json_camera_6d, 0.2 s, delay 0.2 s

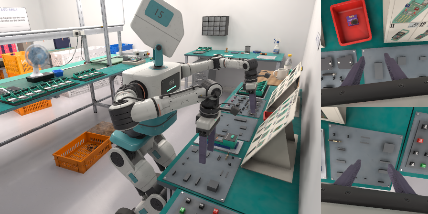R 177 180 855, 3 92 39, -51 35 -79, 80. L 539 12 1290, 20 93 30, -45 36 -82, 58. Base. Camera 1361, -3 -92 -39
{"right": {"position": [0.177, 0.180, 0.855], "rotation": [0.862, 0.178, -0.475, -0.507, 0.350, -0.788], "gripper": 0.080}, "left": {"position": [0.539, 0.012, 1.290], "rotation": [0.872, -0.027, -0.489, -0.448, 0.357, -0.819], "gripper": 0.058}, "base": [0.000, 0.000, 0.000]}

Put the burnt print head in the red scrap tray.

{"right": {"position": [0.178, 0.180, 0.855], "rotation": [0.862, 0.177, -0.475, -0.506, 0.349, -0.789], "gripper": 0.080}, "left": {"position": [0.473, 0.045, 1.226], "rotation": [0.866, -0.006, -0.500, -0.467, 0.351, -0.812], "gripper": 0.058}, "base": [0.000, 0.000, 0.000]}
